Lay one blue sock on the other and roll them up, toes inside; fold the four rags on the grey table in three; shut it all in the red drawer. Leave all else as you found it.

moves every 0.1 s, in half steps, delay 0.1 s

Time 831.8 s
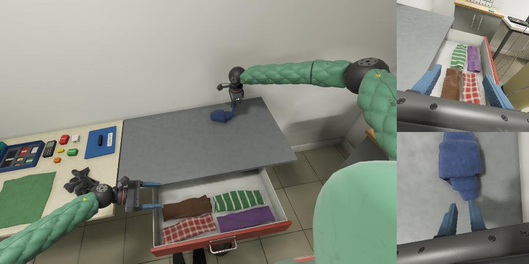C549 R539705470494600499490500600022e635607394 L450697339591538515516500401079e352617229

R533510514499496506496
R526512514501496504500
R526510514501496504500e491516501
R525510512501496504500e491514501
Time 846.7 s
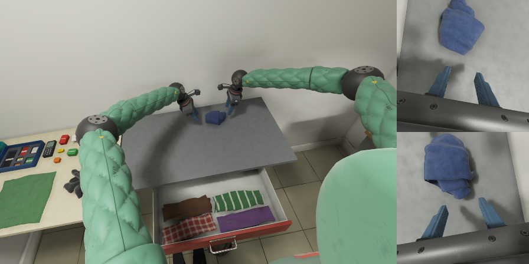C549 R530710473475597498491500600060e634613393 L486708457544590504507500400046e417609344

R492482491500502493500 L462476422501496483500
R493482493502504492510 L463476419501498483504
R493482493502504492500 L464474418502498484500e431516440
R492480491502504492506e461492509 L464474418502496484503e435514438
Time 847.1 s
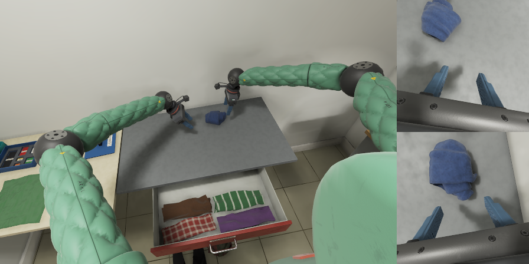C549 R528707471481598499494500600080e632610394 L478702440555583506510500401055e397608329

R490486492500504493500 L466480417501498483500e441520436
R487490494500504493506 L466488412501498483503
R487498494500504493500 L468494413501498483500
R486496497499504496506 L467492414502498484503
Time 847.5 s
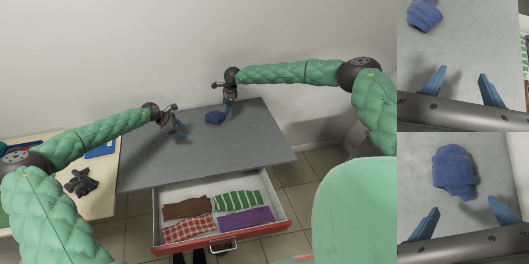C549 R526704470486599499497500600092e628606395 L470699422564576508512500401061e380609312

R488496496499502496500 L468492413502500484500
R489496495501502494506 L472492415502500484503e461526430
R489496495501504494500 L470492412502498484500
R489496495501504494506 L470490412502498484503
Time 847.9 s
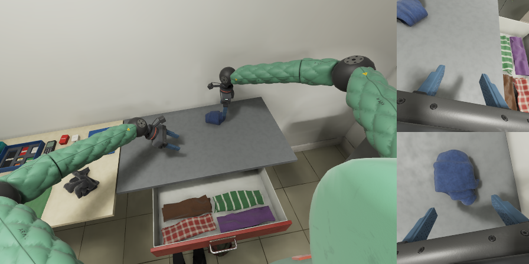C549 R523704469490600500499500600104e624605396 L463698404573568510514500401067e368613293

R489496495501504494500 L469490415502500484500
R489498495499504496500 L473492412502500484503
R491500497499504496500 L479496408502500484500e476520420
R493500497499502496500 L486498403502500484500e479516422
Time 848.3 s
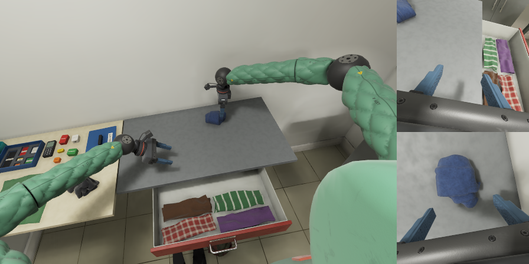C549 R520704468494600500502500600110e620605397 L456696384580559512515500401073e359617271

R495500496499502496500 L490498398502498484500e482516418
R495502496 L492500397502498484505e484518415
R493500497501502497500 L490498398502500484500e488512421
R495500496501502497500 L490498398502500484500e491506422
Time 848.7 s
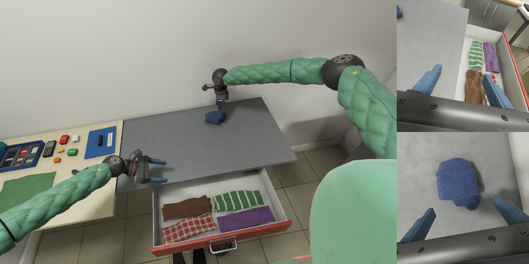C549 R518704468497600500504500600110e616604397 L453697363586549515516500401078e354619250

R495500496501502497500 L490500398502500484500e493502421
R496500498501502497500 L491500407503500486500
R496500498 L495498446502500492500
L499496481501500497503
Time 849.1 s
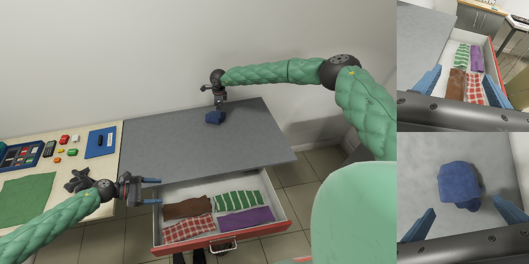C549 R516705468500600500505500600110e614604397 L450697341591539516517500401078e352618230

hold
L503498501
hold
hold
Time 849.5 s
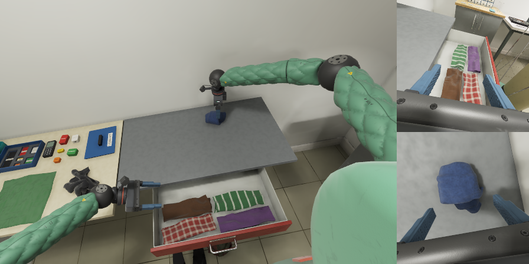C549 R516706468500600500505500600110e613605397 L450697339591538516517500401081e352618228

hold
hold
hold
hold
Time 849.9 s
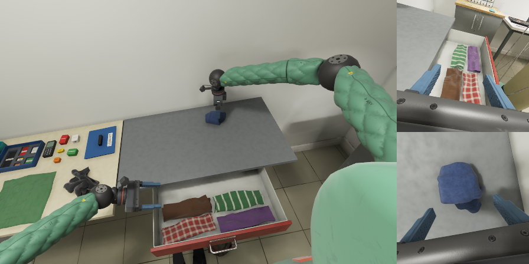C549 R516705468500600500505500600110e613605397 L450697339591538516517500401081e352618228

hold
R504498499 L504498499
hold
R504498499 L504498499
hold
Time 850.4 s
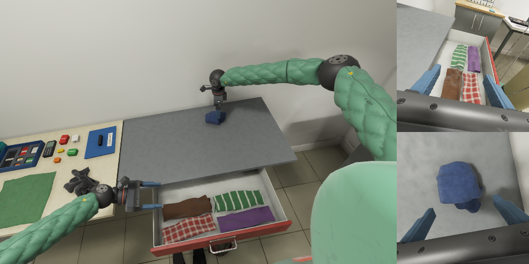C549 R516706468500600500505500600110e613605397 L450697339591538516517500401081e352618228

R503496498
hold
R498502497500502500500
R488514496499504498500
R482522495499506498500
R481524496500506500500
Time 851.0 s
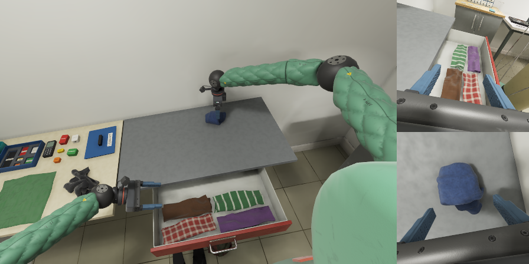C549 R515707467500600500507500600110e611606397 L450697339591538516517500401081e352618229

R485524496
R495528496
R503530498
R505530497
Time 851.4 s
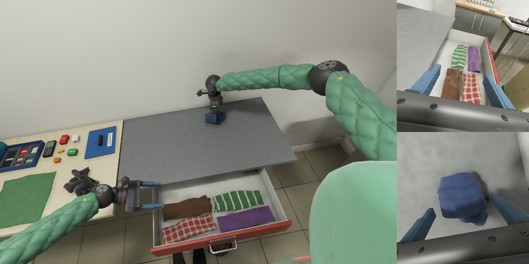C549 R512714467501600499509501600110e607610397 L450697339591538516517500401081e352618229

R503526498
R502520499
R502514499
R502512499
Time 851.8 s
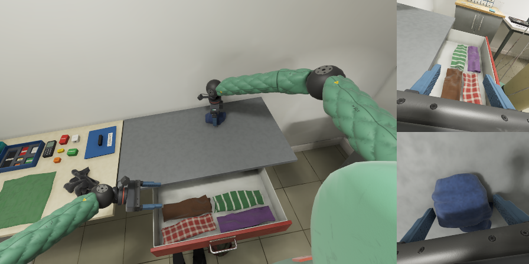C549 R512720467501600499509501600110e606614397 L450697339591538516517500401081e352618229

R502510499
hold
hold
hold
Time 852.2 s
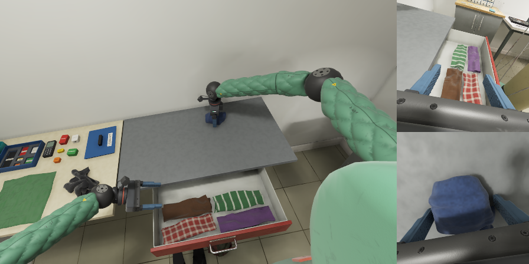C549 R512723467500600500509500600110e605615397 L450697339591538516517500401081e352618229

R503496498500500500497
hold
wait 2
R501496497500500500497
hold
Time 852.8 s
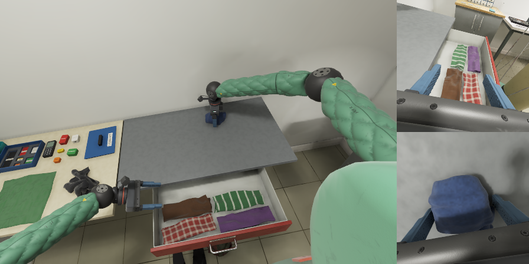C549 R512723467501600499509501600107e605615397 L450697339591538516517500401081e352618229

R502496499501500502497
hold
R503498498500500500497
hold
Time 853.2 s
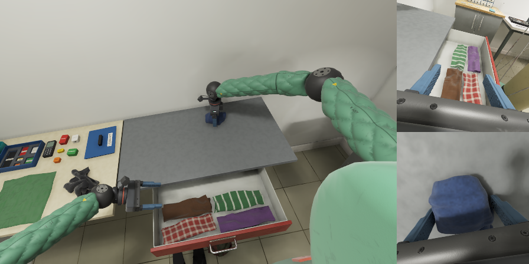C549 R512722467500600500509500600101e605615397 L450697339591538516517500401081e352618229

R502496499500500500497
R502496499
R503496498500500500497
hold
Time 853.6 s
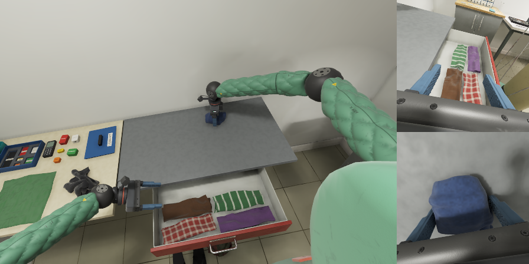C549 R512722467500600500509500600095e605615397 L450697339591538516517500401081e352618229

R502496499500500500497
hold
R502498499500500500497
R503498498
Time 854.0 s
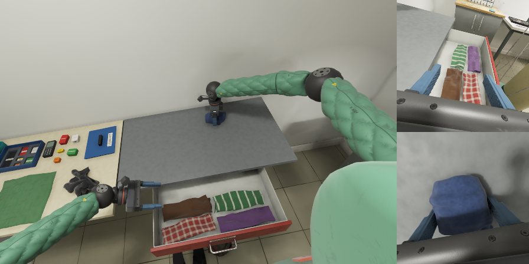C549 R512722467501600499509501600089e605615397 L450697339591538516517500401081e352618229

R503496498500500500497
hold
R502496499501500502497
hold
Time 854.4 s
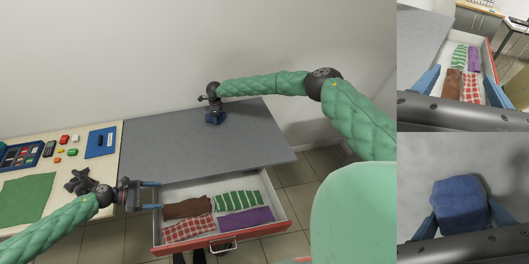C549 R512722467501600499509501600083e605615397 L450697339591538516517500401081e352618229

R503498498500500500497
hold
R502496499500500500497
R502496499
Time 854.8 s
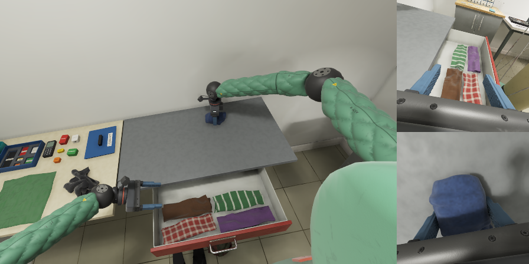C549 R512723467500600499509501600077e605615397 L450697339591538516517500401081e352618229

R502496499500500500497
hold
R502498496500500500497
hold
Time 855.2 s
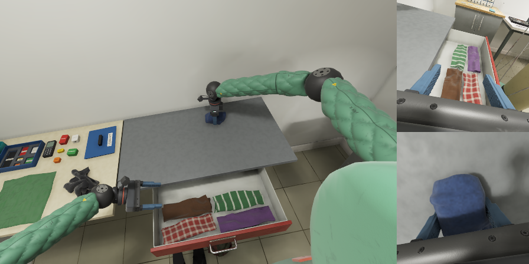C549 R512722467500600499509501600071e605615397 L450697339591538516517500401081e352618229

R502496499500500500497
hold
R502496499501500502497
hold
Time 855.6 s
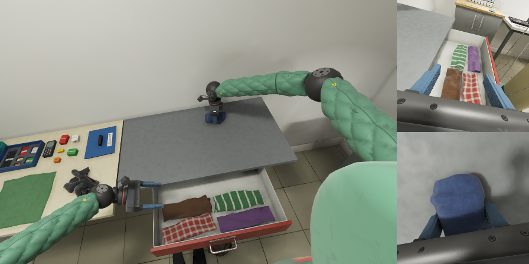C549 R512722467501600499509501600065e605615397 L450697339591538516517500401081e352618229

R503498498500500500497
hold
R502498499500500500497
hold
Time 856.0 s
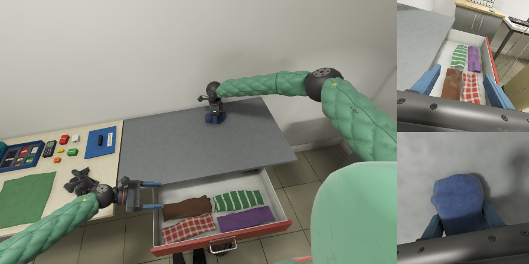C549 R512723467500600499509501600059e605615397 L450697339591538516517500401081e352618229

R503496498500500500497
R503496498
R502496499500500500497
hold
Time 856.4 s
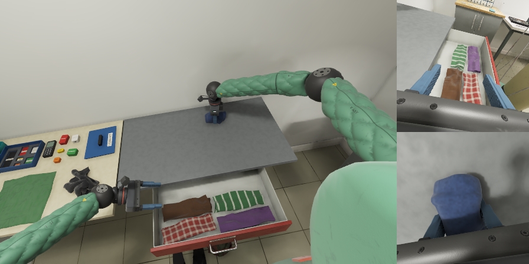C549 R512722467500600499509501600054e605615397 L450697339591538516517500401081e352618229

R502498499500500500497
hold
R503496498503500501497
R503496498
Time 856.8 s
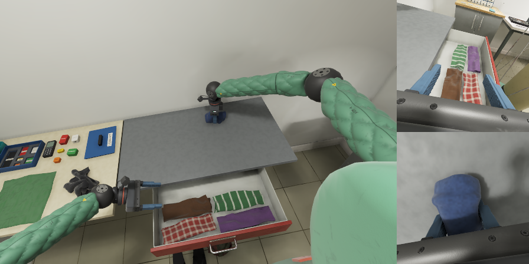C549 R512723467501600499509501600048e605616397 L450697339591538516517500401081e352618229

R503498498500500500497
R502498499
R502496499500500500497
hold
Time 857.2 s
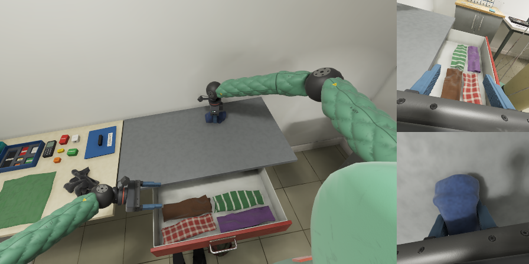C549 R512722467500600500509500600043e605615397 L450697339591538516517500401081e352618229

R503498498500500500497
hold
R502498499500500500497
hold
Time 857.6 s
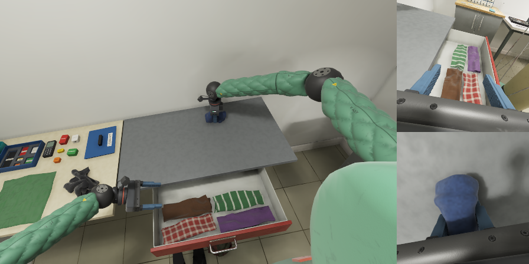C549 R512722467501600500509500600037e605615397 L450697339591538516517500401081e352618229

R502498499500500500497
hold
R503496498500500500497
hold
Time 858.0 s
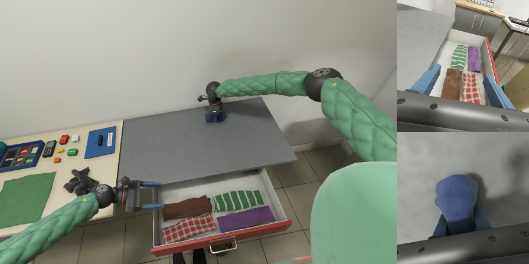C549 R512722467501600500510500600033e605615397 L450697339591538516517500401081e352618229

R503498498501500502497
hold
R502498499500500500497
hold
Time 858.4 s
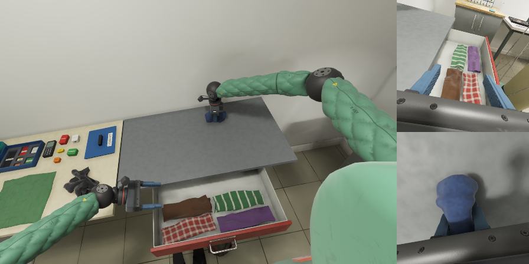C549 R512722467500600500510500600029e606615397 L450697339591538516517500401081e352618229

hold
hold
R503498498500500500497
hold
R502498499500500500497
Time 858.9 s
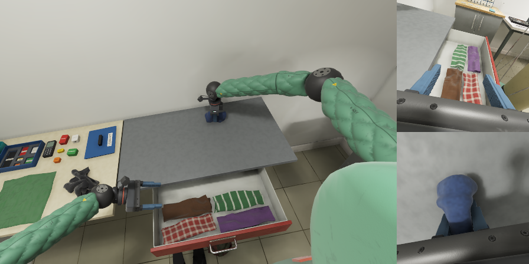C549 R512722467500600500510500600026e605615397 L450697339591538516517500401081e352618229

hold
R502498499500500500497
hold
R503498498500500500497
hold
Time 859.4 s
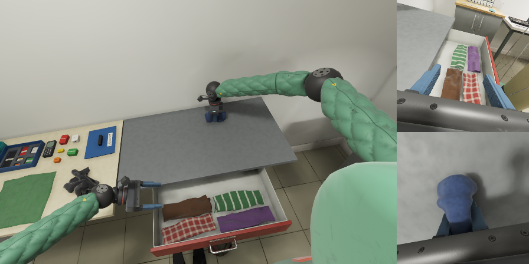C549 R512722467501600499510501600024e605615397 L450697339591538516517500401081e352618229

R502496499501500502497
R502494499
R502492499
R501492497500500500497
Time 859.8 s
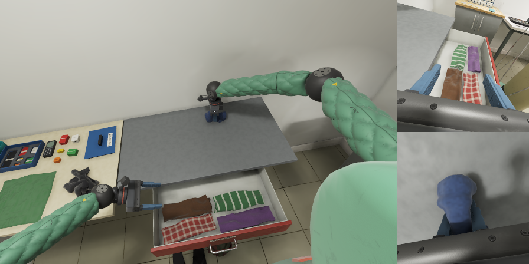C549 R512722467500600500510500600023e605615397 L450697339591538516517500401081e352618229

R501492497
R502492499
R502490499
R503490498501500502500
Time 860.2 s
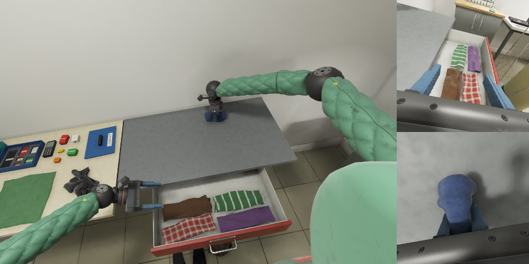C549 R512721467500600500510500600023e605615397 L450697339591538516517500401081e352618229

R502486496
R502482496500500500497
R504478495
R504478495
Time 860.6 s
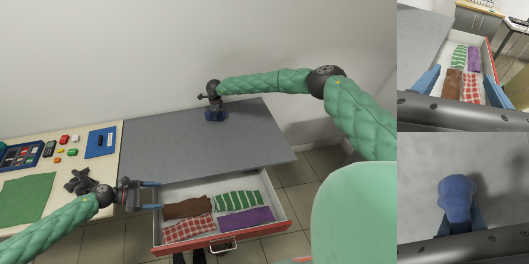C549 R512718466500600500510500599023e607613397 L450697339591538516517500401081e352618229

R504478495
R504478495
R505478497
R502478496e486496500
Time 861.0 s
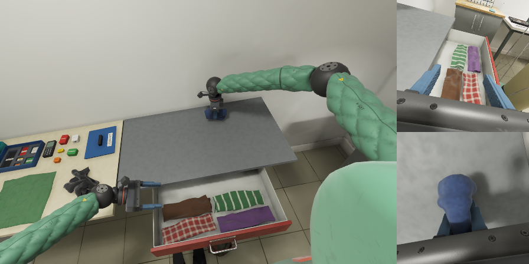C549 R512714466500600500510500599023e608611397 L450697339591538516517500401081e352618229

R502484496e479498502
hold
hold
hold
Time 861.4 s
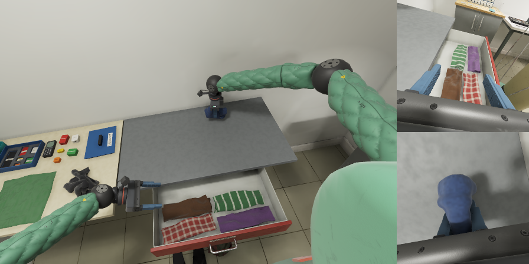C549 R512712465500600500510500599023e609608397 L450697339591538516517500401081e352618229

hold
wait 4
R508494476501498502500
R513490451501494502500
R517488443500494500500
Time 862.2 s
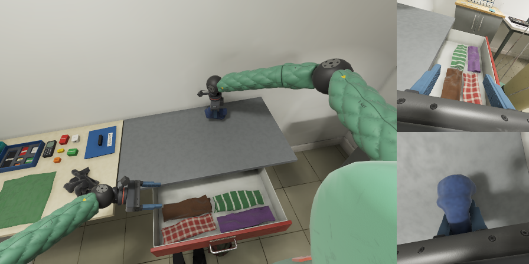C549 R512712463500600500509500600023e611607397 L450697339591538516517500401081e352618229

R517490443500496500500
R516492441500496500500
R516492444500496500500
R516490444500494500500
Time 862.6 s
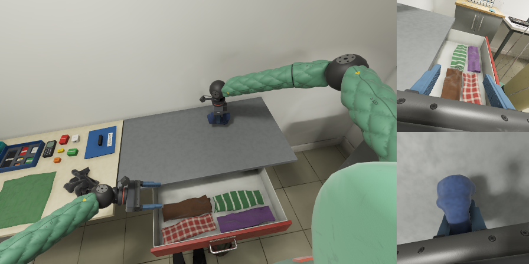C549 R516710451499600501506499600023e620604397 L450697339591538516517500401081e352618229

R517490443499494498500
R516494437499496498500
R517498431500494500500e515492497
R516498427498494501500
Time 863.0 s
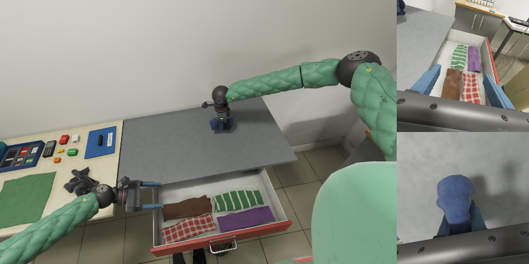C549 R519709438500600501502499600023e627601396 L450697339591538516517500401081e352618229

R516496427498496501500
R518500426500494500500
R517498428500494500500
R518498426500494500500
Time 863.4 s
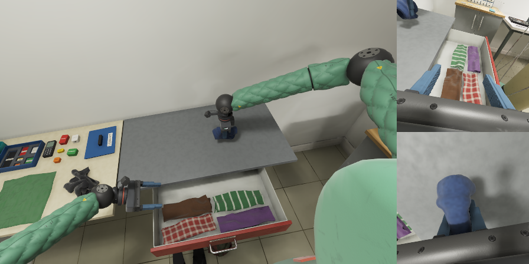C549 R522709422500600501498499600023e633599394 L450697339591538516517500401081e352617229

R518498426500494500500e511498498
R517496428
R516496427497496499500
R516498427497494499500
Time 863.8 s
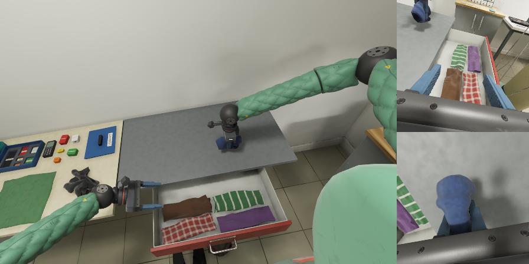C549 R525709406500600501494499600023e638598393 L450697339591538516517500401081e352618229

R518500426500494500500
R517498428500494500500e504502499
R517498428500494500500
R517498428500494500500
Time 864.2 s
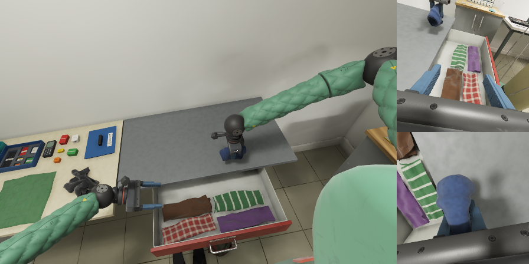C549 R529709390500600501490499600023e642598392 L450697339591538516517500401081e352618229

R516502427e503506501
R513508433500496500500e489510502
R510514443500494500500e488516503
R507518445e488524503
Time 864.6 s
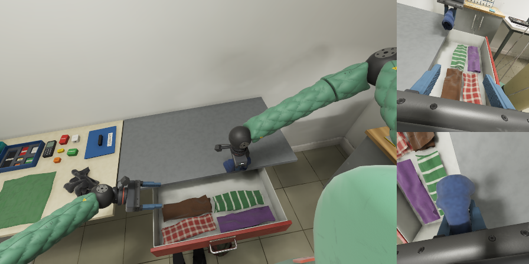C549 R532710375500600501487499599023e643598392 L450697339591538516517500401081e352618229

R507520445497496499500e486522504
R508518447
R509522448500498500500
R508528461
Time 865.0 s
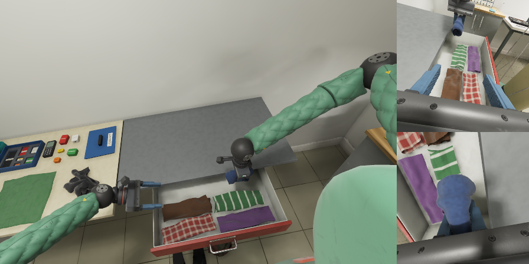C549 R533715363500600500484500599023e641603392 L450697339591538516517500401081e352618229

R504536478500498500500
R503540483
R504538485e479528502
R504538485e485524503
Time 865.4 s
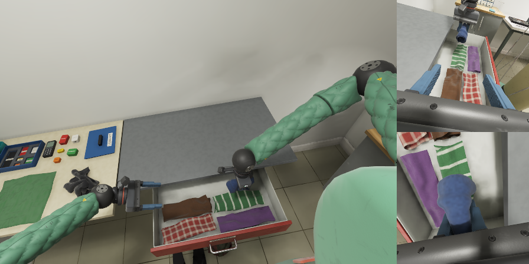C549 R534723357500600500483500599023e639610392 L450697339591538516517500401081e352618229

R503538486e486532500
R502538489e487534499
R502540496e486528500
R502538499e488524501
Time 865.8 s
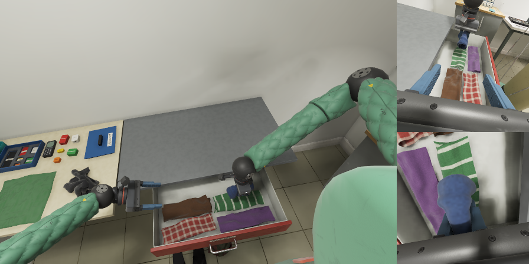C549 R534732354500600500483500599023e637616392 L450697339591538516517500401081e352618229

R502538496e487528499
R502538496e487528499
R502534499e487524499
R502520499e492518498
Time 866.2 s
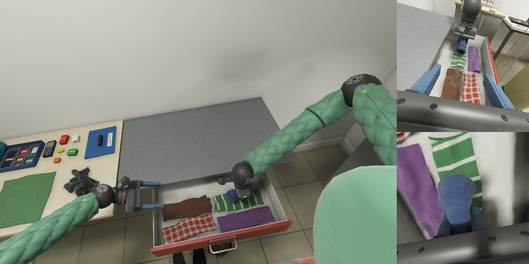C549 R534741354500600500483500599023e635621392 L450697339591538516517500401081e352618229

Re496506501
R502498499501500502500
hold
hold
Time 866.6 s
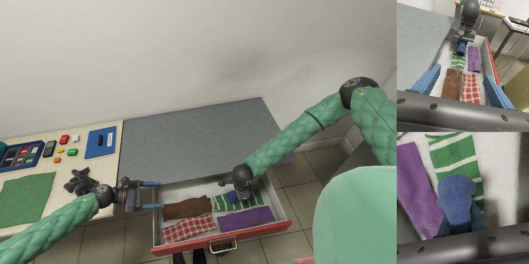C549 R534744354500600500483500599023e635623392 L450697339591538516517500401081e352618229

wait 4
R502506499
R502516499
R502520496
R502520496
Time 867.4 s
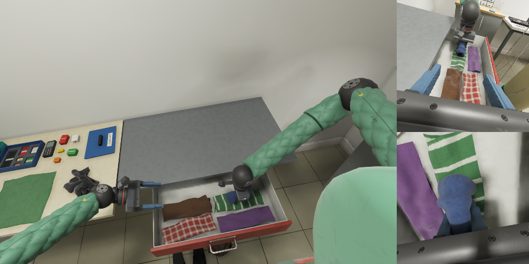C549 R534746354500600500483499599023e635625391 L450697339591538516517500401081e352618229

R502514499
R502510499
R502508499
R502508499
